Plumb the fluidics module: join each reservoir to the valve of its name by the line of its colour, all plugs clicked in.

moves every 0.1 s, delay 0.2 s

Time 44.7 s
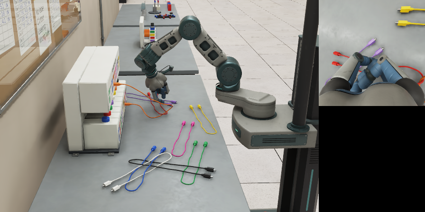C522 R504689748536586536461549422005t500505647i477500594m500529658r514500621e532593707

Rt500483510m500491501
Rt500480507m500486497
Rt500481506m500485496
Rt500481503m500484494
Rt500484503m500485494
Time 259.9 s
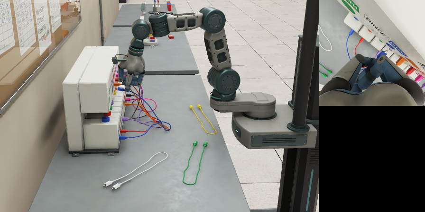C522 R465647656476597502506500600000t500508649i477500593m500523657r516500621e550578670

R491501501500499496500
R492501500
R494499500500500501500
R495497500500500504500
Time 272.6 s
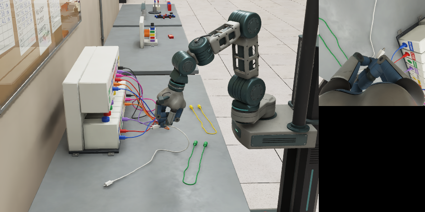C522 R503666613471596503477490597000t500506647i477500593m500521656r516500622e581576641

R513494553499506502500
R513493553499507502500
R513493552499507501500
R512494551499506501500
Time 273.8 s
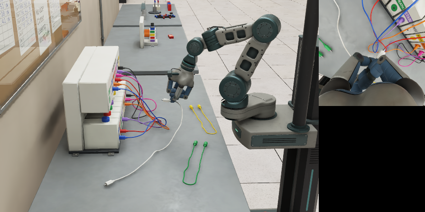C522 R511667673464593504503497600000t500506647i477500593m500521656r516500622e595580641

R469524532499505502500e449491531
R459521521499503502500e452498532
R452517510500502501500
R451515502
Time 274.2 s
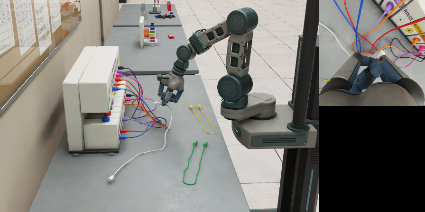C522 R498677687462592504510500599000t500506647i477500593m500521656r516500622e573576654

R453513499
R460515498
R468517497
R476514498
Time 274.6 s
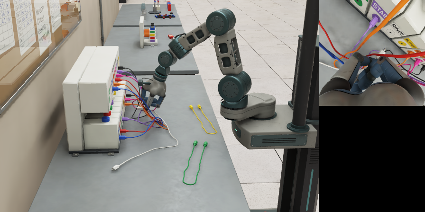C522 R479684688462593504511500599000t500506647i477500593m500521656r516500622e556580662

R483509498
R490504499
R495501499500500501500
hold
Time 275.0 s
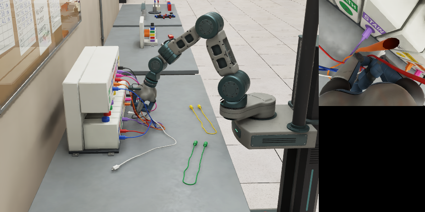C522 R471689688462592504511500599000t500506647i477500593m500521656r516500622e548583665

hold
hold
R497500500500500497500
R494501500500501495500
R492502500499501495500
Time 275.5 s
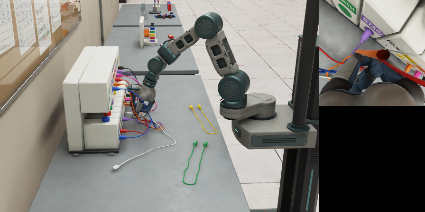C522 R471689688462592504511500599000t500506647i477500593m500521656r516500622e547583665

R493501500499500497500
R494499501
R494497500500500502500
R494496500501500505500
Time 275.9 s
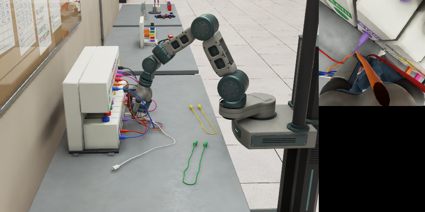C522 R468689688467594504512500599000t500506647i477500593m500521656r516500622e544585666

R493494500501500506500
R491494499
R490497499500499503500
hold
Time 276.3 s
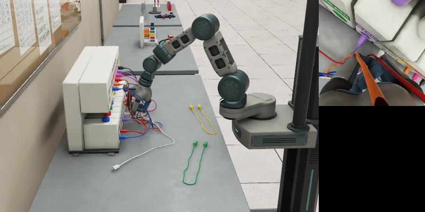C522 R467688688463593505513500599000t500506647i477500593m500521656r516500622e545584665

hold
hold
hold
R498499500
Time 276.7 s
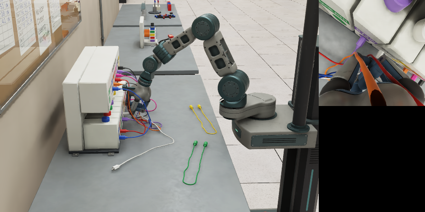C522 R466688688462592504512500599000t500506647i477500593m500521656r516500622e545584665

R501499500
hold
R500499500500500500500
hold
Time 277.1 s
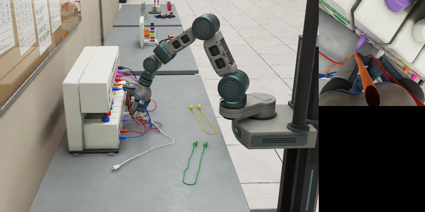C522 R466687688461592504512500599000t500506647i477500593m500521656r516500622e545584665

hold
Rt500497502m500510500
Rt500496503m500508499
Rt500494504m500508498
Rt500499501m500505500
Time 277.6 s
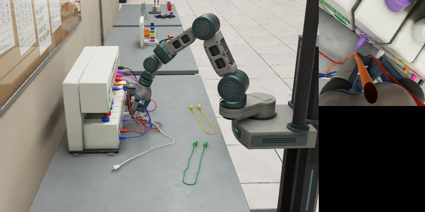C522 R466687688461592504512500599003t500504648i477500593m500526656r516500622e545584665

Rt500503499m500501502
Rt500504498m500499502
Rt500503498
hold
